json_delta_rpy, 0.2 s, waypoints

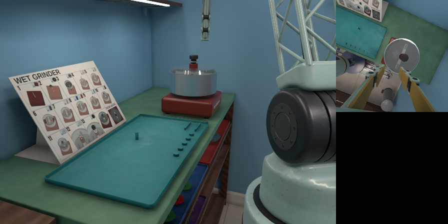R 416 -659 371, 1 -2 -100, 27 -96 2, 56. Base. Camera 118 536 408, 35 -88 -31, -93 -37 0

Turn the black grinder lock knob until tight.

{"arm": {"position": {"x": -16.9, "y": 12.7, "z": 12.0}, "rotation": {"roll": 0.7, "pitch": 0.6, "yaw": 0.0}}, "base": {"forward": -0.1, "left": -0.1, "turn_left": 0.0}}
